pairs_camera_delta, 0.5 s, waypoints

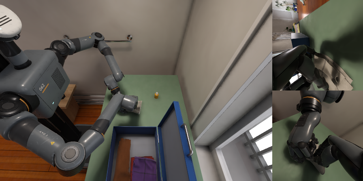R -33 114 918, 2 65 76, 14 -75 64, 0, tips 16 37 123, 24 49 125, 6 47 124, -13 48 121. L -60 120 940, 76 47 45, 23 -84 48, 59, tips 17 12 122, 27 -82 125, 6 -44 75, -13 -40 67. Base. Camera 825, -2 -65 -76

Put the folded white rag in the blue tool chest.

R: position x=+0 y=+6 z=+2 rotation rx=+0.4 ry=+0.2 rz=-0.2 grip=+25 thumb thumb_x=+1 thumb_y=-15 thumb_z=+1 index index_x=+2 index_y=+20 index_z=+1 middle middle_x=+0 middle_y=+21 middle_z=+1 ring ring_x=-2 ring_y=+23 ring_z=+0 | L: position x=+0 y=+0 z=+0 grip=+1 thumb thumb_x=+0 thumb_y=+0 thumb_z=+0 index index_x=+0 index_y=+1 index_z=+0 middle middle_x=+0 middle_y=+0 middle_z=+0 ring ring_x=+0 ring_y=+0 ring_z=+0 | base forward=+0 left=+0 turn_left=+0.0
